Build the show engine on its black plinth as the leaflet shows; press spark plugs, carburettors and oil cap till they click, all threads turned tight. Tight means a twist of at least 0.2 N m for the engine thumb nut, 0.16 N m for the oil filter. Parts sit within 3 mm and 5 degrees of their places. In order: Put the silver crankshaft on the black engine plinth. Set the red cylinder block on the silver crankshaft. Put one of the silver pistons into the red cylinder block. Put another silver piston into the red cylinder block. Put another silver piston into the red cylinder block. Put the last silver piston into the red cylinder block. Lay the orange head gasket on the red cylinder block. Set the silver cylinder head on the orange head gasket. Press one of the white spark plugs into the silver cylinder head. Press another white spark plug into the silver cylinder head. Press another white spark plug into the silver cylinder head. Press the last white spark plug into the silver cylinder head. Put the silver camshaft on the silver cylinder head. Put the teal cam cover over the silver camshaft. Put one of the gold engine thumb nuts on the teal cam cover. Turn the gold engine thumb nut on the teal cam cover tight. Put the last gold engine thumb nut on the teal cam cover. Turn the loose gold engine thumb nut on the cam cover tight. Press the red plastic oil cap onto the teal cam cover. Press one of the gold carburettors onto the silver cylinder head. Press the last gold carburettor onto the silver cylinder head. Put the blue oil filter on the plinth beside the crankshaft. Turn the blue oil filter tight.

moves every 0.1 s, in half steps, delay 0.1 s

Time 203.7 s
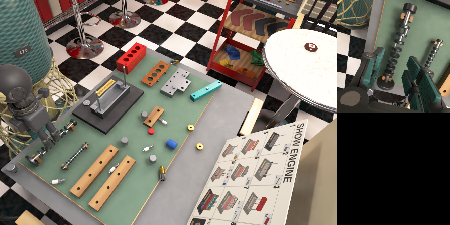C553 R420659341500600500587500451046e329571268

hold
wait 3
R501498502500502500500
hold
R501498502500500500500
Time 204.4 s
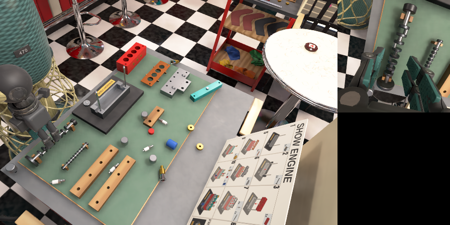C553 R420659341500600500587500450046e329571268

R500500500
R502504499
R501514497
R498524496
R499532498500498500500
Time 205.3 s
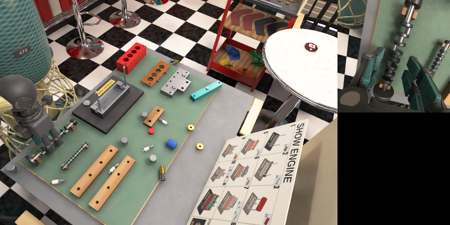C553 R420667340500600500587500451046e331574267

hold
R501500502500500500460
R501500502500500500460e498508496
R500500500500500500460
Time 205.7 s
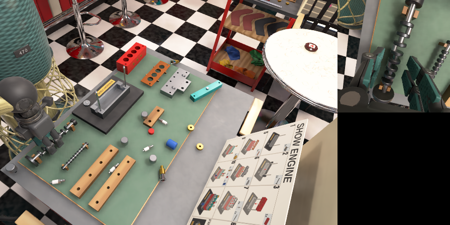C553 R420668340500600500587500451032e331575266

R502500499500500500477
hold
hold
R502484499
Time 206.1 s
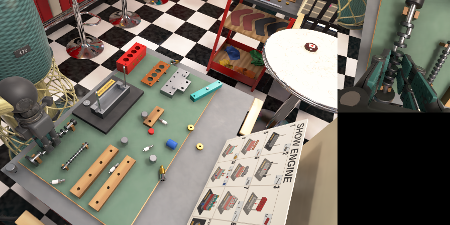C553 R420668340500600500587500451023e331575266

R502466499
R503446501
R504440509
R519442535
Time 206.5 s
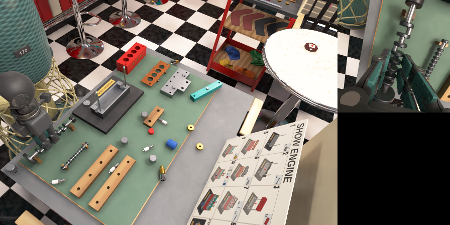C553 R420660340500600500587500451023e329571267

R533452564
R546470585e598456531
R551484596e612464535
R551492600
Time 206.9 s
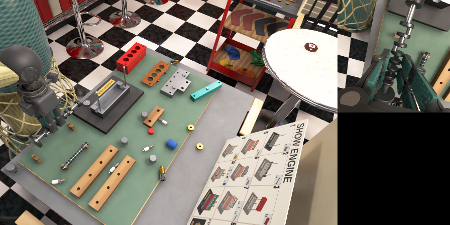C553 R428651355500600500587500451023e349561274

R550492598
R551492600
R553492599
R554494597e605484564
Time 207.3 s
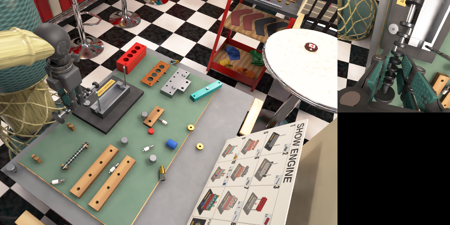C553 R439650376500600500587500451023e373553287

R556498587e595492560
R561514548e572508541
R564526508e546522517
R548526486
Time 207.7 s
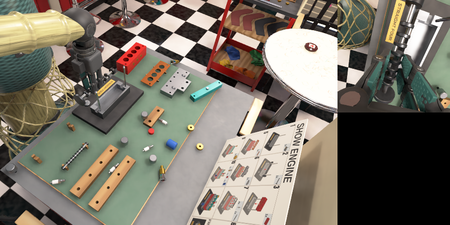C553 R452652391499600500587500451023e390554296

R530518483
R511508491499500498500
R504500498
hold
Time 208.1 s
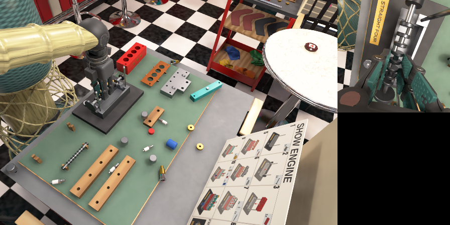C553 R457656389500600500587500451023e391557296

hold
R505504496
R512510493
R514516492
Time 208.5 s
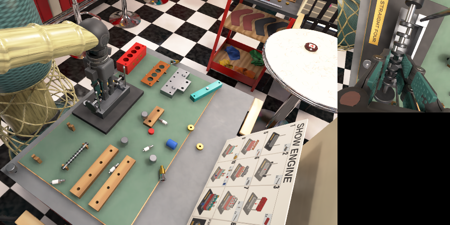C553 R458656388500600500587500451023e392557296

R511518495501502497500
R506514498
R500510500
hold
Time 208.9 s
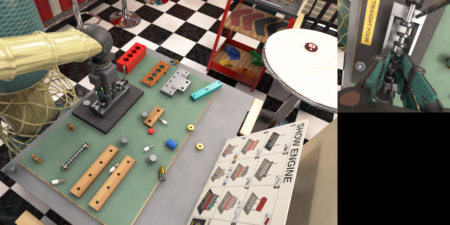C553 R460660387501600501587499450023e393559295

R500500500
hold
hold
R501500502500500500510
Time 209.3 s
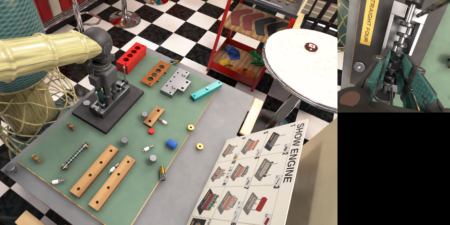C553 R460661387501600501587499450023e393560295

R501500502500500500507
hold
hold
hold
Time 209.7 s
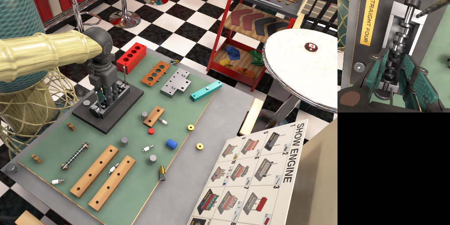C553 R460661387501600501587499450030e393560295

hold
R500482500
R500462500500500500540
R498430501500500500540
R500406504500500500540
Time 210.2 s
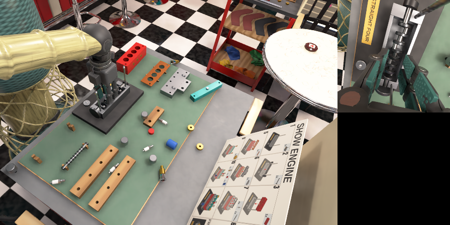C553 R460655387501600501587499450038e390556295

R503396516500498500529
R508400534
R513422562
R519450587499498503500e549472560
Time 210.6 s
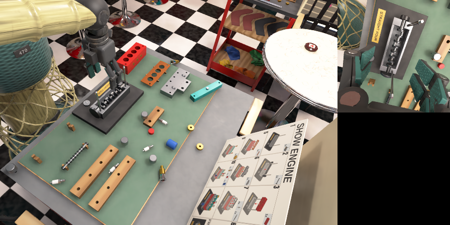C553 R461634392502600501587499451078e388546301

R524480603499496503500
R526500608
R524510609500498500500
R522512610499496498500
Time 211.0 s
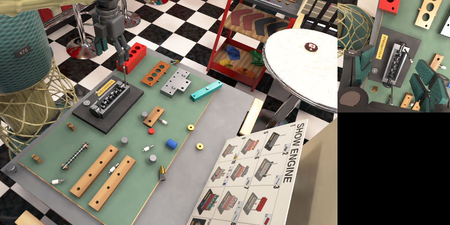C553 R466630414500600500588500453078e403542318

R524512609
R524514607502496499500
R523524605
R522538599502498499500
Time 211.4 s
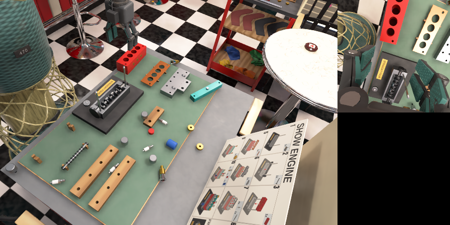C553 R471633437500600500589500455078e417543337

R519560585500498500500
R515580565
R510588539502498499500
R505582517
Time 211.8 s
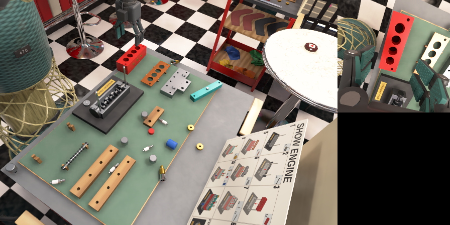C553 R474646454500600499590500456078e428550351

R502560506
R500538500
R500516500
hold
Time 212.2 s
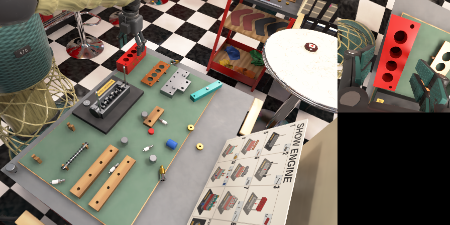C553 R475658455500600500590500457078e431554352

hold
hold
hold
R500514500
R498528501499500498500
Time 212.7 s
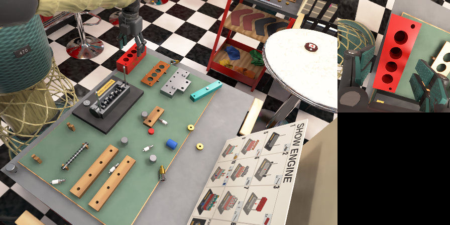C553 R475659455500600500590500457078e432554352

R498536501
R500536500
R500528500
R500518500
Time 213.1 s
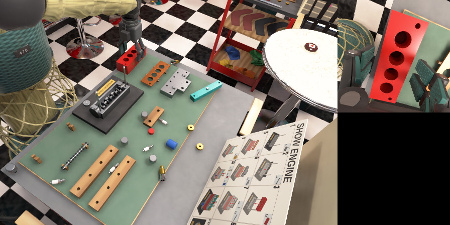C553 R475666455501600500590499457078e434557353

R500508500
hold
hold
R500500500500500500460
R500500500500500500460
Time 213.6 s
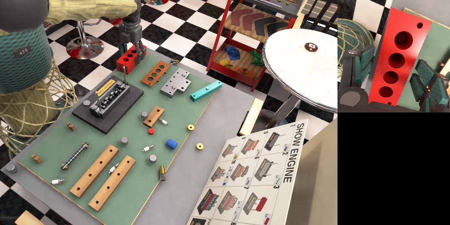C553 R475667455501600500590499457078e434558353

R500500500500500500460
R500498500500500500460
R502500499500500500490
R502500499500500500490
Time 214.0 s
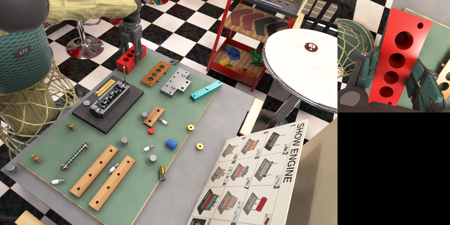C553 R475667455501600500590499457056e434558353

R502500499500500500490
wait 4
R502482499
R500460500
R500426500
R497396499
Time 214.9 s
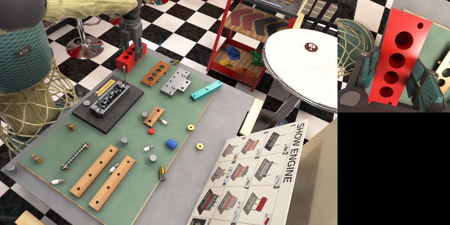C553 R475660455500600500590500457056e432555352

R495384489e463448479
R494388474e457448470
R490402450500502500500
R485418428500504500500
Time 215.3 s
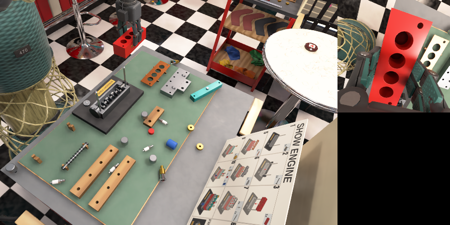C553 R473638449501600500590499456056e423544345

R482438410
R480454400500502500500
R478464396500504500500
R476468393
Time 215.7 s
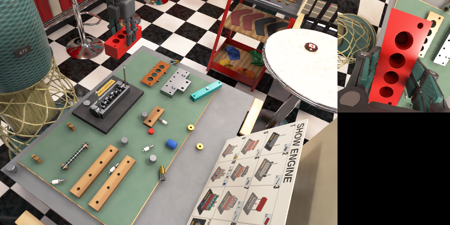C553 R469627429501600500589499454056e410541327

R476470393500504500500
R476472393
R478472392498504501500
R478474396
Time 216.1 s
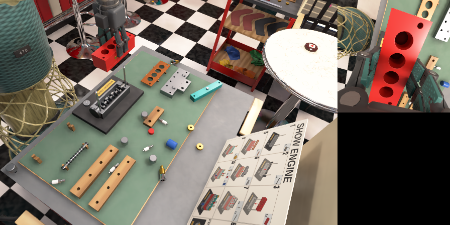C553 R465622405501600500588499452056e394542309

R481490413500504500500
R484510431
R492522460
R499522487
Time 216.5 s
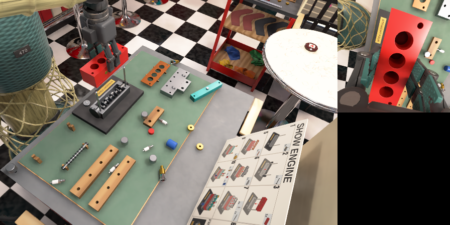C553 R461624390502600501587499451056e384545299

R500512500498500501500
hold
hold
hold
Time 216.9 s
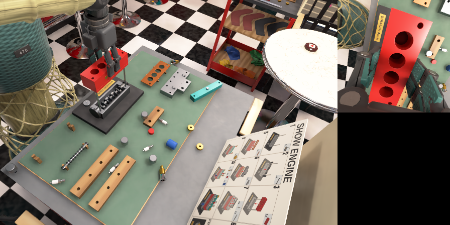C553 R461626390501600500587499451056e385546299

hold
R501498502
R501502502
R501506502501502502500
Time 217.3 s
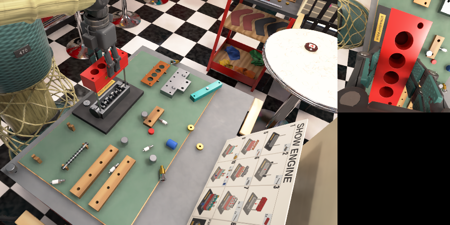C553 R462627390501600500587499451056e385546299

R501508502
R501508502500500500500
R498506501
R498506501
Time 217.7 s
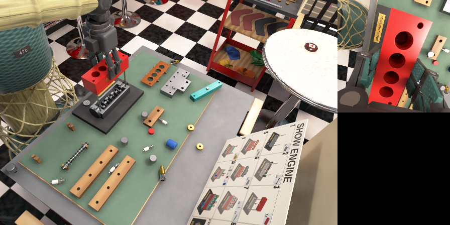C553 R462630390501600500587500450056e386547299

R500506500
hold
hold
R499494503
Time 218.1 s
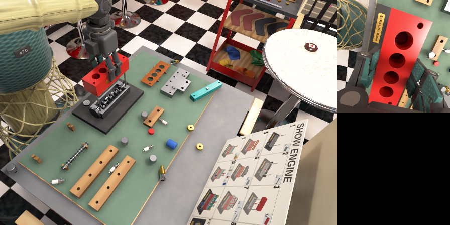C553 R462631390501600500587500450056e387548298

hold
R498498501
R500510500
R500526500
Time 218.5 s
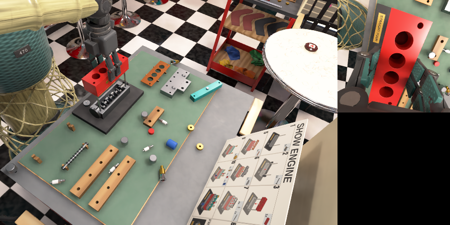C553 R462632390501600500587499450056e387548298

R500542500
R499552503
R499556503
R500554500
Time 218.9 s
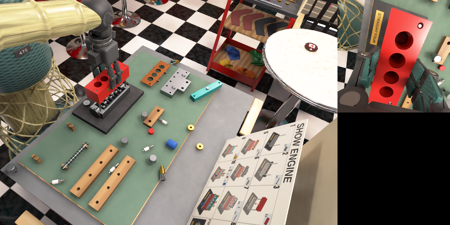C553 R462644391501600500587499450056e391552298

R500546500
R498538501
R498524501
R498512501
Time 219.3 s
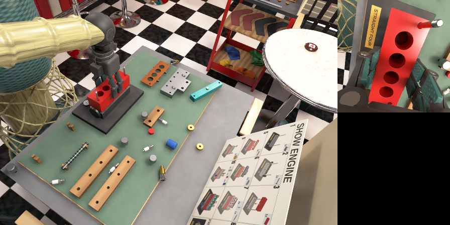C553 R462653390501600500587500450056e394556298

R498502501
hold
hold
R501500502500500500512
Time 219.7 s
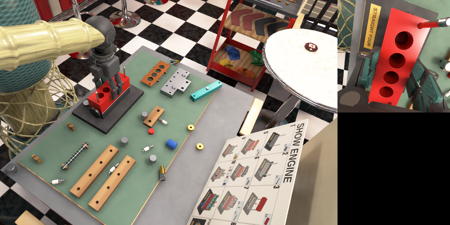C553 R462654390501600500587500450056e394557298

hold
hold
hold
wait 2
R498486501
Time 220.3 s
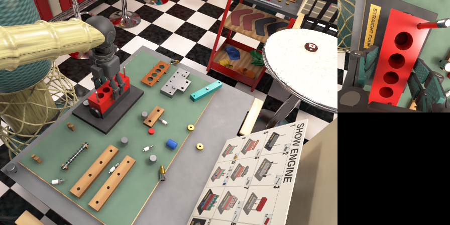C553 R462654391501600500587499450068e394557298

R500468500
R502452499
R509446496500504500480
R538458482500520500500
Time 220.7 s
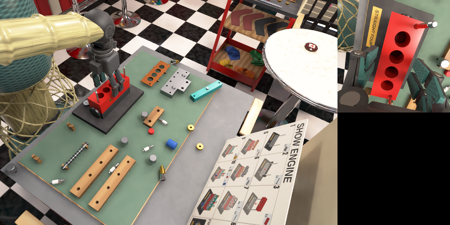C553 R462647390501600500587499450068e391553298

R569478469500536500500
R588498461499546503500
R595512458498548501500e533514516
R593522459499548498500e537522517
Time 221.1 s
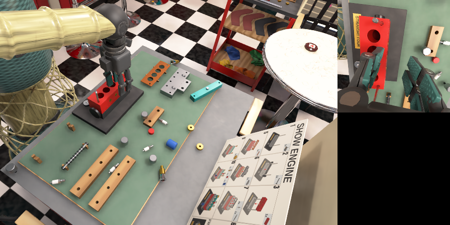C553 R477643383500600500570500428048e396553302

R585534460499544498500e537522517
R564548471499534498500e534524514
R541558483499522498500e527526508
R518548492
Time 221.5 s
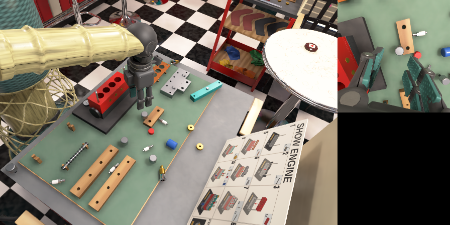C553 R493652376500600500546500411048e403559304

R506532498
R500516500499500498500
hold
hold
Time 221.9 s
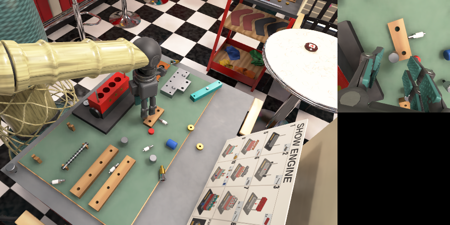C553 R495658375500600500544500410048e405560304

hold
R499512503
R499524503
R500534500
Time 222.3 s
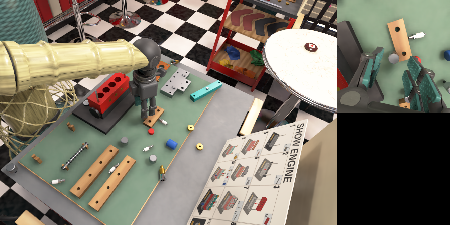C553 R494660376501600500544499410048e405562304

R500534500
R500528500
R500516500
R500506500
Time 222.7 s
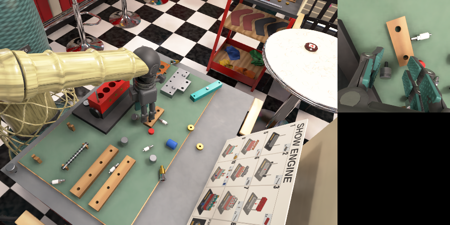C553 R495666375500600500544499410048e407564304

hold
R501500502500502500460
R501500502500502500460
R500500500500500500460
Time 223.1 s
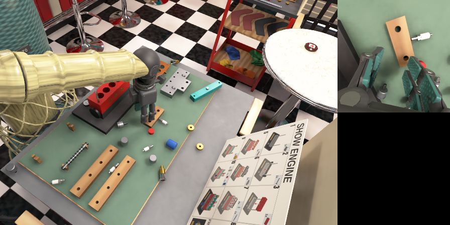C553 R495666375500600500543499410048e407564304

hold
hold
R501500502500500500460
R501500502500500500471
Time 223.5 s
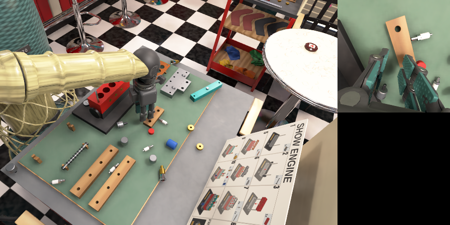C553 R495666375501600500544500410007e407564304

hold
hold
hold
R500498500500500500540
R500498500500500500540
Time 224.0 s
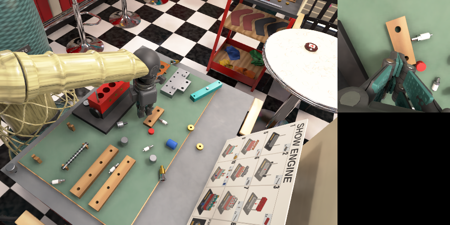C553 R495666375500600500544500410000e407564304

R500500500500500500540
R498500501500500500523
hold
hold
